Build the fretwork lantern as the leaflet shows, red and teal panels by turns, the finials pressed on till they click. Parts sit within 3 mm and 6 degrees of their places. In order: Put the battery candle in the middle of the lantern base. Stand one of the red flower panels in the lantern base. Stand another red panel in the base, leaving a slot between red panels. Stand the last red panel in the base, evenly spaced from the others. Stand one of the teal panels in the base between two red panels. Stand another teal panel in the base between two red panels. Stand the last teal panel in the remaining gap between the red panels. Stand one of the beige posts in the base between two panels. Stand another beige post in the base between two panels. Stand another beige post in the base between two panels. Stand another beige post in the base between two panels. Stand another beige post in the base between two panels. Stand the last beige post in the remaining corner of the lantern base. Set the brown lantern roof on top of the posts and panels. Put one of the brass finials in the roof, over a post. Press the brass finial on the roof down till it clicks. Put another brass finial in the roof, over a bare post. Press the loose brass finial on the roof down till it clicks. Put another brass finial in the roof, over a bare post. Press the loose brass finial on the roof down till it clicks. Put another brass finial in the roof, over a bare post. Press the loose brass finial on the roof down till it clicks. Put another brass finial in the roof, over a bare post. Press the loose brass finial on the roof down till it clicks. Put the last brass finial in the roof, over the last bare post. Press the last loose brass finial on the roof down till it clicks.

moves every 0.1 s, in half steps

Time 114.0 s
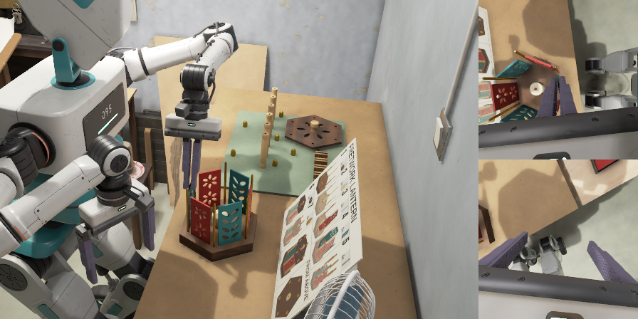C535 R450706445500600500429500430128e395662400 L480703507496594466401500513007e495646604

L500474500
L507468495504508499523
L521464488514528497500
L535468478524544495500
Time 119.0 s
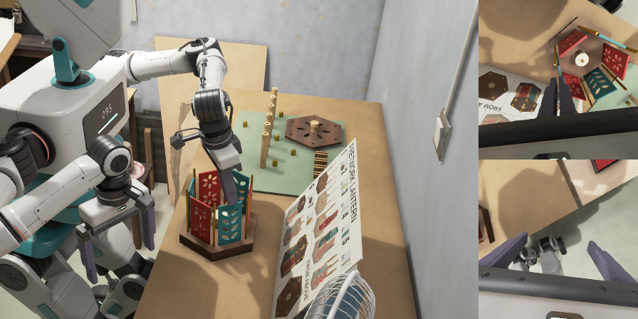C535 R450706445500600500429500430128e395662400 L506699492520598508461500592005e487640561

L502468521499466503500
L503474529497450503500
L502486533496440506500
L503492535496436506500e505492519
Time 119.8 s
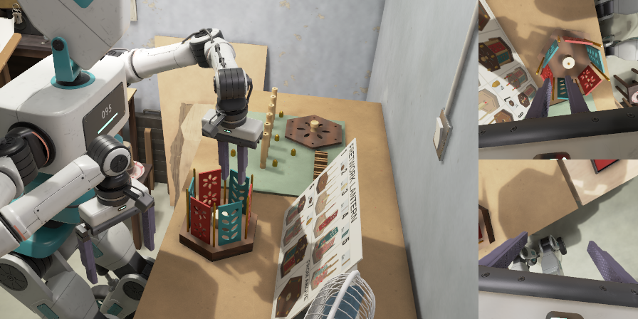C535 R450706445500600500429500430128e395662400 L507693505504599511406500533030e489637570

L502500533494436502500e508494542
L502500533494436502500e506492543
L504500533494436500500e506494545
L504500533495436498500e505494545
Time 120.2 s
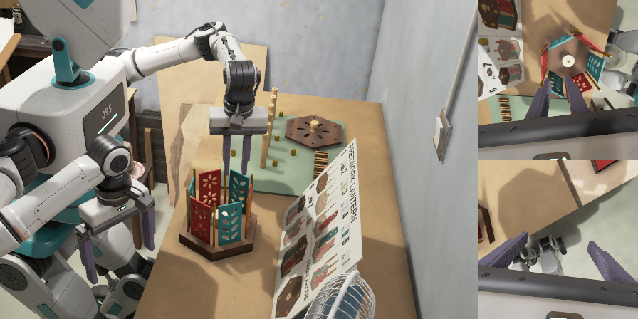C535 R450706445500600500429500430128e395662400 L508693511499600508400500491030e491636580

L506500532495434498500e503494546
L506502532495434498500e501494547
L505508530495438498500e501496547
L504518528495444498500e501500542
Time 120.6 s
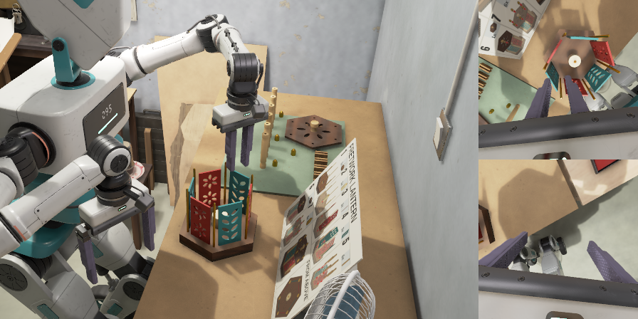C535 R450706445500600500429500430128e395662400 L509694519499600502420501440030e492635590

L505524524495452498500e502504538
L503524518497468499500e501504525
L502520510500482500500
L501512504
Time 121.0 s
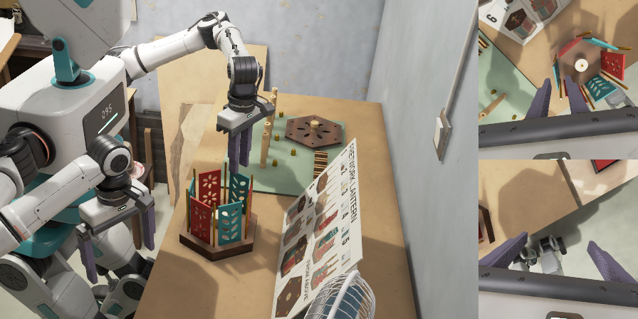C535 R450706445500600500429500430128e395662400 L510698523500600500438500421030e492636596

L500504500500498500500
hold
hold
L500508500
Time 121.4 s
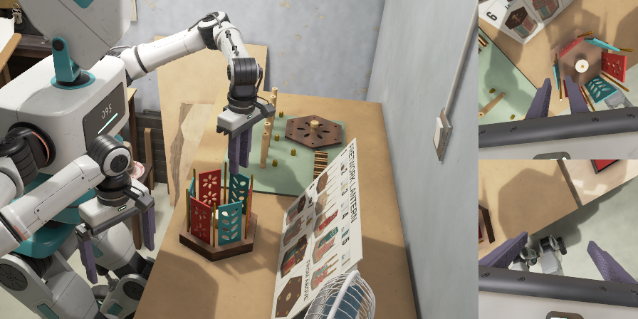C535 R450706445500600500429500430128e395662400 L510699523500600500439500421030e493636596

L500516500
L500526500
L500528500
L500526500
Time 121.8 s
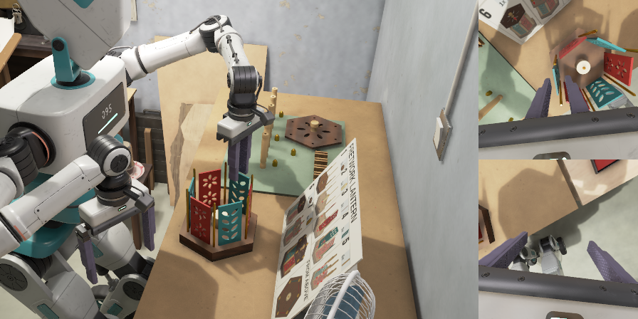C535 R450706445500600500429500430128e395662400 L510705523500600500439500421030e493638596

L500520500
hold
hold
L500500500500500500478
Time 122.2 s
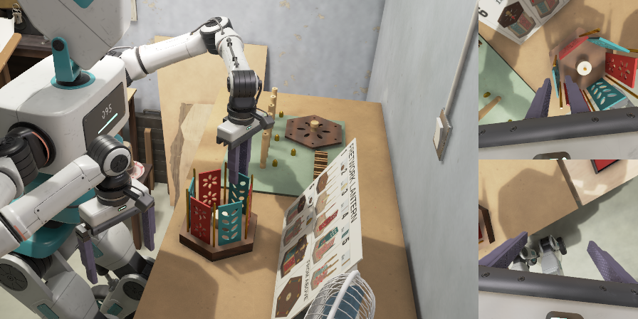C535 R450706445500600500429500430128e395662400 L510706523500600500439500421030e494639596

hold
hold
hold
L500498500
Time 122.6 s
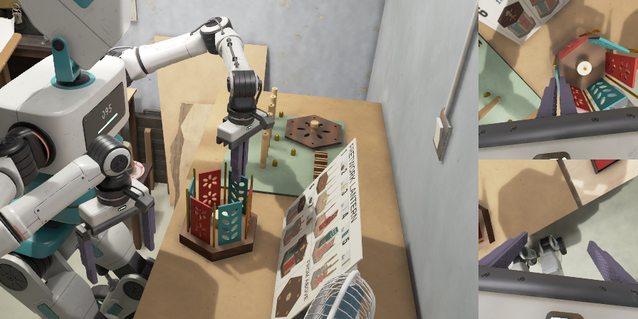C535 R450706445500600500429500430128e395662400 L510706523500600500439500421007e494639596

L500494500
L500488500
L500486500
L500486500
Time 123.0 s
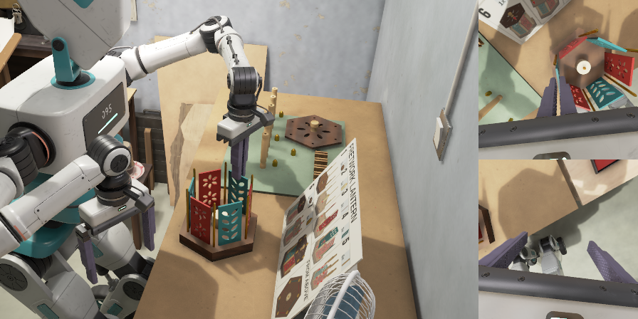C535 R450706445500600500429500430128e395662400 L510704523500600500439500421007e494639596

L500486500
L500486500
L500486500
L500484500
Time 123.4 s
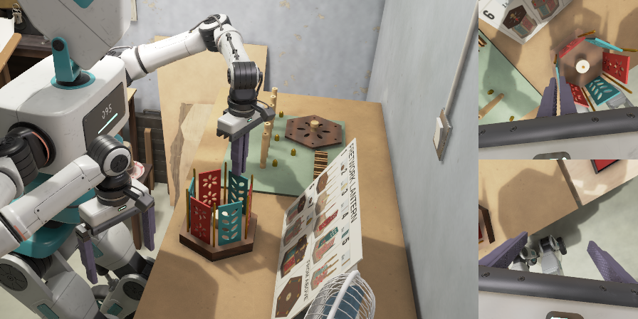C535 R450706445500600500429500430128e395662400 L510701523500600500439500421007e493638596

hold
hold
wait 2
L500498500
L501494497499500498523
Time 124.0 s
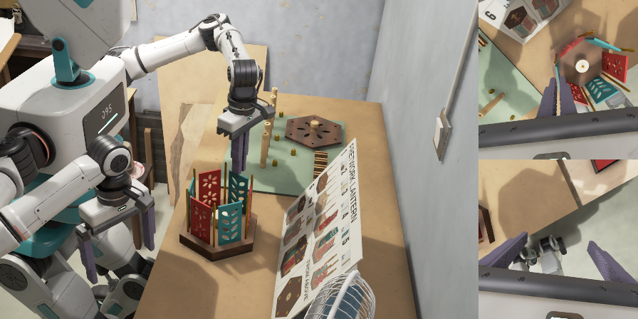C535 R450706445500600500429500430128e395662400 L510700523500600500439500421007e493637596

L499484485499490496500
L496476472499476496500e491478478
L495482453495458493500e488474464
L494492438494444490500e488476451
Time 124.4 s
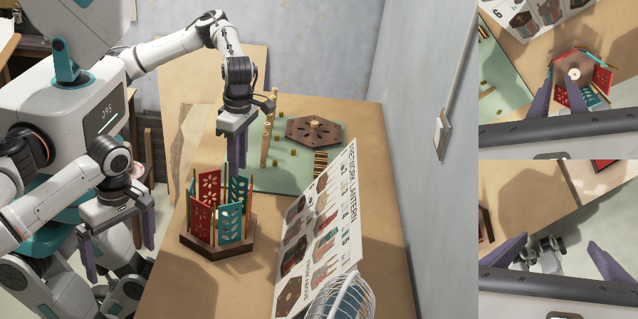C535 R450706445500600500429500430128e395662400 L509696515504600498459500409030e491633591

L494498434496438489500e485478439
L494500434497436486500
L494502434499436485500
L495502436499438487500
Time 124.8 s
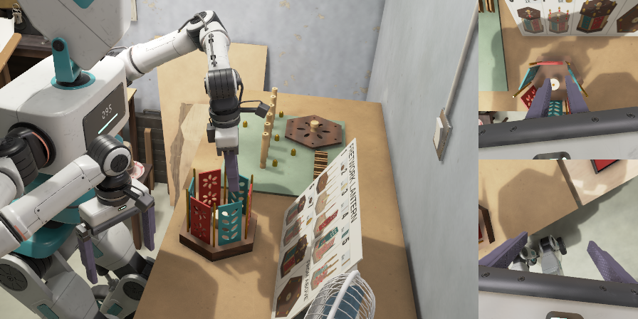C535 R450706445500600500429500430128e395662400 L507696501515599501506500400030e487629576

L493504443500444489500
L495508453500454489500
L496512467502468493500
L497514482500482496500
